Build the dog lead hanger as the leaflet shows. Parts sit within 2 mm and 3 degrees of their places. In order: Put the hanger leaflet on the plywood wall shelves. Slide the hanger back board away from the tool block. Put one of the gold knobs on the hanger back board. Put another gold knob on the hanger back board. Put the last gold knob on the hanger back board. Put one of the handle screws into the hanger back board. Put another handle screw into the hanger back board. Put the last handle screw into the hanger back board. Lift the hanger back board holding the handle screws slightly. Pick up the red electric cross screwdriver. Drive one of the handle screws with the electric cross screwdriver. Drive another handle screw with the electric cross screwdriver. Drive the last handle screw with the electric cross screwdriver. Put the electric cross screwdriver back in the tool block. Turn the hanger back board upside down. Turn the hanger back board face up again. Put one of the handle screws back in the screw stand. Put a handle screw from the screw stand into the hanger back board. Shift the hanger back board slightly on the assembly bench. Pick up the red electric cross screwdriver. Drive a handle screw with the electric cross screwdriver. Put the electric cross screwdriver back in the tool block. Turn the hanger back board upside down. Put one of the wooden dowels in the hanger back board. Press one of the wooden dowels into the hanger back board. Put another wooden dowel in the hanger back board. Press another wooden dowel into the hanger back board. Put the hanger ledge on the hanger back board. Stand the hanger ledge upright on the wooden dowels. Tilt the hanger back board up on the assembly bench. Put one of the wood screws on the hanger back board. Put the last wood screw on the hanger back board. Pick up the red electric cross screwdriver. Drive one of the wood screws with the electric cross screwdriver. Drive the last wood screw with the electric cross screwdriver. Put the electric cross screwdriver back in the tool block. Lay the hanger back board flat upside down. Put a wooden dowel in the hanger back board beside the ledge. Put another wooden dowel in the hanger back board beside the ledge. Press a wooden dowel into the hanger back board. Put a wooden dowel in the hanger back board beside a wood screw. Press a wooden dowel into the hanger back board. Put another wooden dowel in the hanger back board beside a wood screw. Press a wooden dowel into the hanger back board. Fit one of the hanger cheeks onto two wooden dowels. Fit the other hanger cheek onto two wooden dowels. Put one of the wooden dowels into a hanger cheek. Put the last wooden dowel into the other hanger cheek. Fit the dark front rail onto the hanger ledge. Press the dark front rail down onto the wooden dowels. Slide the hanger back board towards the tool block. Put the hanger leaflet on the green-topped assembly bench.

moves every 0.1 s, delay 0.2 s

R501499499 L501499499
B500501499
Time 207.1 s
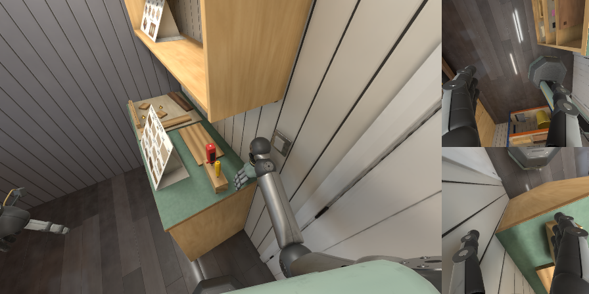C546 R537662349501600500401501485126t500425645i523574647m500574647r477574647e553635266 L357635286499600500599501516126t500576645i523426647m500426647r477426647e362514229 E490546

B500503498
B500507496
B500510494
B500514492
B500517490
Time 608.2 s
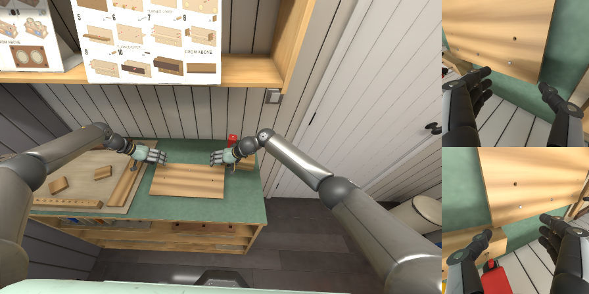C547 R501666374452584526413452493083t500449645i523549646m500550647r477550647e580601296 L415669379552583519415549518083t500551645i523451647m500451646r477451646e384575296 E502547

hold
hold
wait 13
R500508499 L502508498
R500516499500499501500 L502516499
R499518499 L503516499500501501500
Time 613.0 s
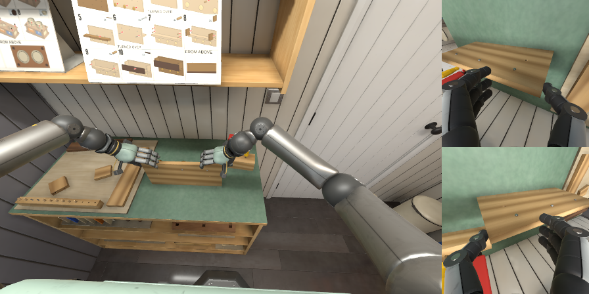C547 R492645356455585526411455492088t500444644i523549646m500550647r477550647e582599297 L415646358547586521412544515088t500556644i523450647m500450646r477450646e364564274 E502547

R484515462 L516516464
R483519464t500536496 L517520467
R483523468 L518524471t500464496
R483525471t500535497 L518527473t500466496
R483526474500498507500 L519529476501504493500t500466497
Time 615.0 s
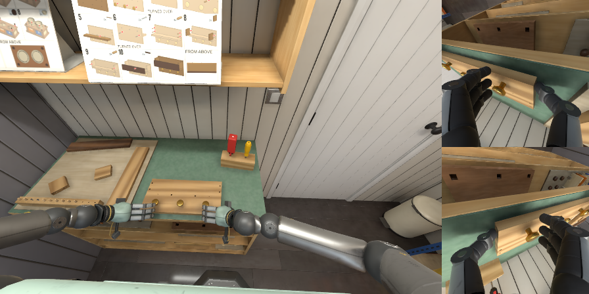C547 R494684319454576546411458480071t500461645i523549646m500550647r477550647e602620260 L409684322550576541413541528072t500540645i523450647m500450646r477450646e356568250 E502547

R511498499t500498501 L493498499t500497500
Rt500481502 Lt500515502
Rt500477501 Lt500522501
Rt500481500 Lt500521500
Rt500488499 Lt500514499
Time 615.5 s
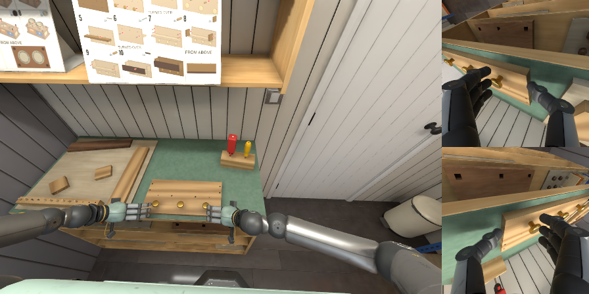C547 R498683319452575546412456479068t500464645i523549646m500550647r477550647e606617259 L405684322552575541415543529065t500533645i523450647m500450646r477450646e355567249 E502547

Lt500508500
hold
L501493499
L501486499
L501480500
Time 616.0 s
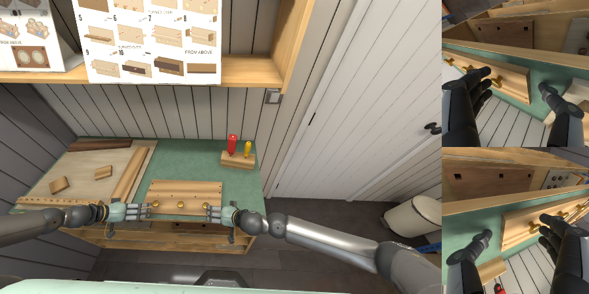C547 R498683319452575546412456479083t500449645i523549646m500550647r477550647e606617259 L405684322552575541415543529082t500550645i523450647m500450646r477450646e356567249 E502547

L500477500
L501480499
L501485498
L501491499
hold
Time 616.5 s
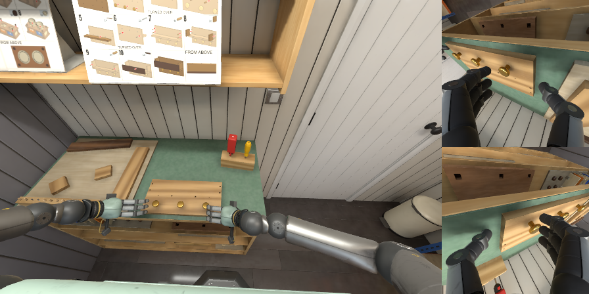C547 R498683319452575546412456479084t500449645i523549646m500550647r477550647e606617259 L405675322552575541415543529083t500551645i523450647m500450646r477450646e354561246 E502547

hold
L501499499
hold
Lt500501500i500499500m500499500r500499500
Lt500505501i500491500m500495501r500492500
Lt500514502i500470496m500487502r500470496
Lt500519501i500459490m500480501r500459490
Lt500517500i500462486m500482499r500461486
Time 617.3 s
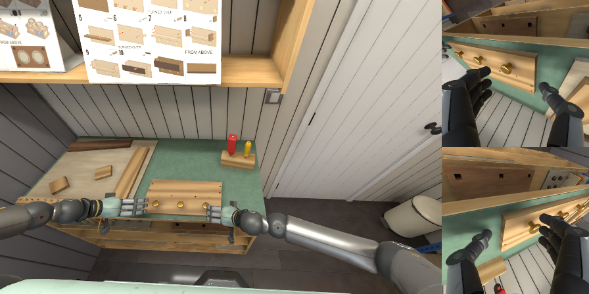C547 R498683319452575546412456479084t500449645i523549646m500550647r477550647e606617259 L405672322552575541415543529086t500553645i523448647m500449647r477448647e354560245 E502547

Lt500512498i500475486m500489498r500474486
Lt500507498i500487491
Li500493494r500494495
Lm500499500
R501496499 L501497499
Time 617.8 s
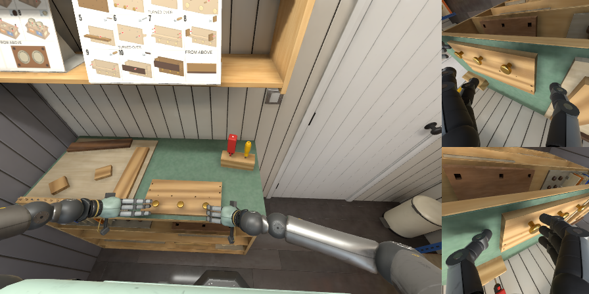C547 R498683319452575546412456479084t500449645i523549646m500550647r477550647e606617259 L405673322552575541415543529126t500573646i523401632m500427647r477400632e354560245 E502547

R501487499 L501492499
R502478498 L501487499
R505476497499500500500 L501487499
R509480494498500498500 L501490499
R515488491498500497500 L501495499
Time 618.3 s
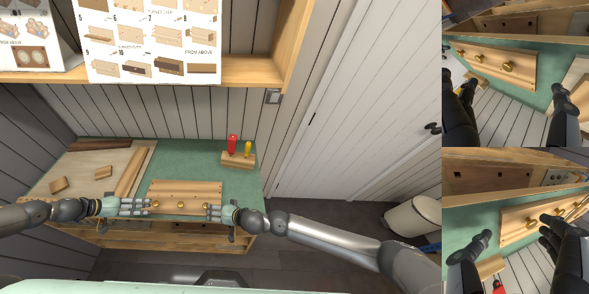C547 R498679319452575546412456479084t500449645i523549646m500550647r477550647e608616259 L405671322552575541415543529126t500575645i523398629m500426647r477397629e354558244 E502547

R521497487496500496500
R529502483494500495500
R536504479493500493500
R542506475492500491500
R546507474491500490500e520480498
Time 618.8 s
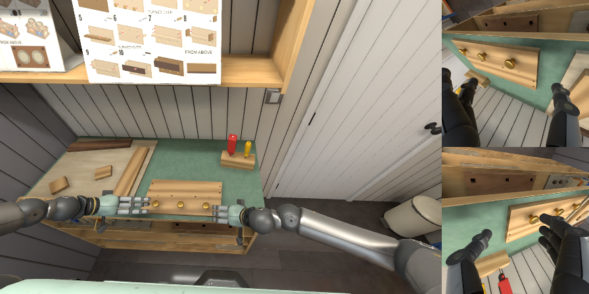C547 R507673313457580541410461482084t500449645i523549646m500550647r477550647e614611259 L405668322552575541415543529126t500575645i523398629m500426647r477397629e354556243 E502547

R547507473490500490500
R546507473490499490500
R547507473490499489500
R547508472490500489500
R546508473490500489500
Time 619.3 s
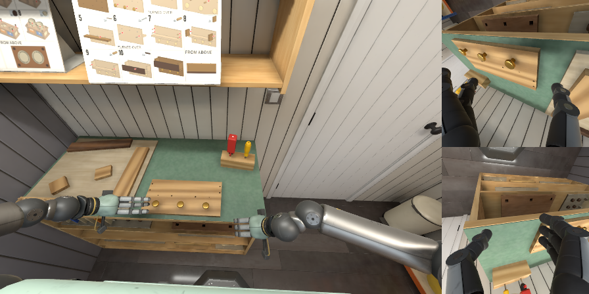C547 R531677299471592527404474487084t500448645i523549646m500550647r477550647e624601256 L405668322552575541415543529126t500575645i523398629m500426647r477397629e353556243 E502547

R546507473490500490500
R546507474491500491500
R544507474492500491500
R538506477493500492500
R531505482494500494500
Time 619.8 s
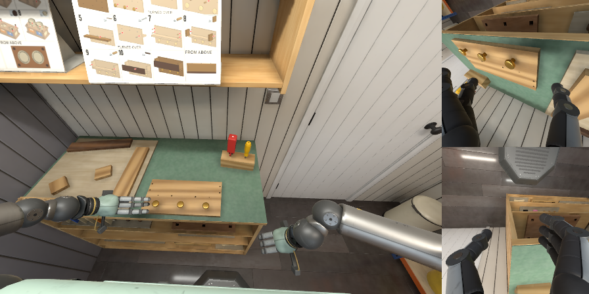C547 R556681284489599510401490490084t500448645i523549646m500550647r477550647e631592251 L405668322552575541415543529126t500575645i523398629m500426647r477397629e353556243 E502547

R523504487496500496500
R515503491497500497500
R507501494
R502500498
hold
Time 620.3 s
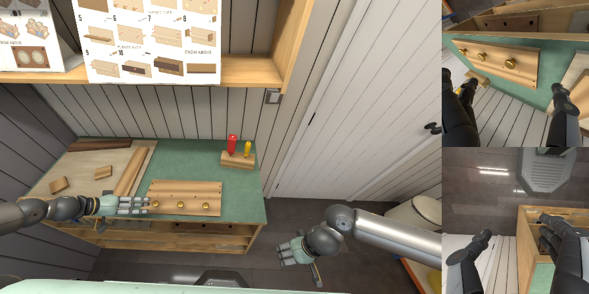C547 R571684276499600500400499491084t500448645i523549646m500550647r477550647e635587247 L405668322552575541415543529126t500575645i523398629m500426647r477397629e353556243 E502547

hold
hold
hold
R499500500
hold
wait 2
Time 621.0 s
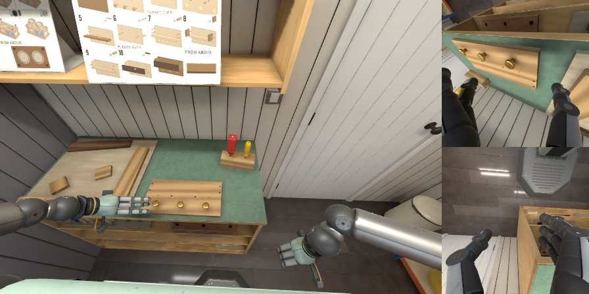C547 R571684276499600500400499491084t500448645i523549646m500550647r477550647e635587247 L405668322552575541415543529126t500575645i523398629m500426647r477397629e353556243 E502547

B499502500
B497512500
B493526500
B489538500
B488541500
B490533500
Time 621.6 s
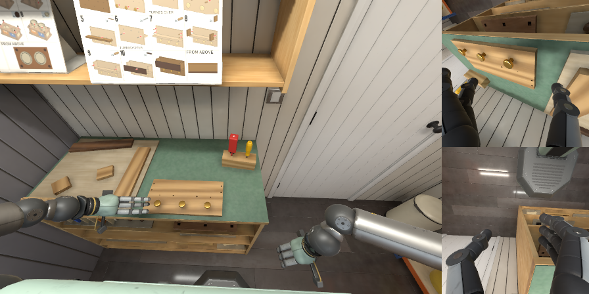C547 R569684275499600500400499491084t500448645i523549646m500550647r477550647e632587247 L404667322551575541414542529126t500575645i523398629m500426647r477397629e350556243 E502547

B495518500
R508503501
L512495502
hold
hold
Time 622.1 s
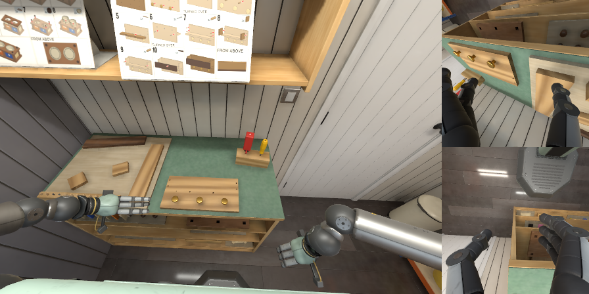C547 R573683276500600500400500491084t500448645i523549646m500550647r477550647e640587248 L407668323553574541415544529126t500575645i523398629m500426647r477397629e358557245 E502547

hold
hold
hold
hold
hold
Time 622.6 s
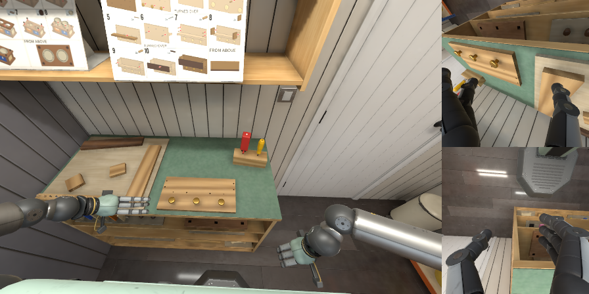C547 R571684276499600500400499491084t500448645i523549646m500550647r477550647e635587247 L405667322552575541415543529126t500575645i523398629m500426647r477397629e354556243 E502547

L493494499497497501500t500499500m500501500
L482491498494494501500t500496500m500504500
L475493498491491501500t500492500m500507500
L475496499488489501500t500490500m500510500
L475497502487488502500t500489500m500510500
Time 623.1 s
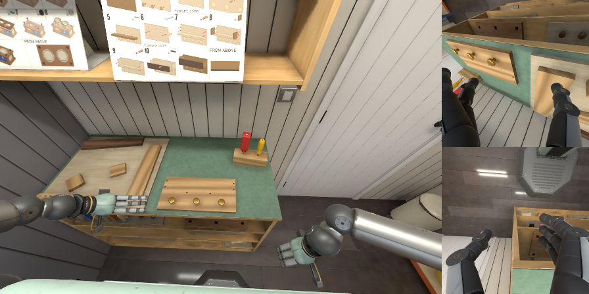C547 R571684276499600500400499491084t500448645i523549646m500550647r477550647e634587247 L401666322550577540413544524126t500574645i523398629m500428647r477397629e352554242 E502547

L475498502487488503500t500491500m500511500
L476499502488487503500t500493500m500511500
L474499503489486503500t500494500m500511500
L474500504490486504500t500494500m500511500
L475502505490486505500t500493499m500511497
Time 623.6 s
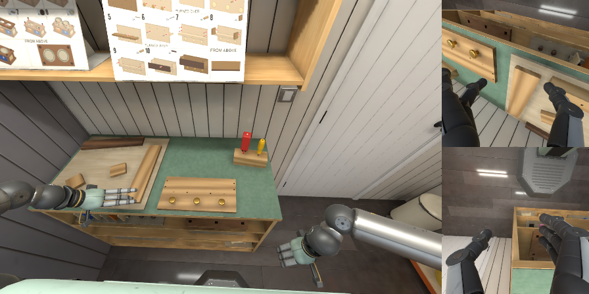C547 R571684276499600500400499491084t500448645i523549646m500550647r477550647e635587247 L387665323539587532410543494099t500560646i523398629m500444647r477397629e353553242 E502547

L474503507491485505500t500493499m500511492
L474503507491485505500t500492499m500511488
L474504507491485505500t500492499m500510487
L473503508491484505500t500491495m500510491
L474503507491485505500t500491492m500510495
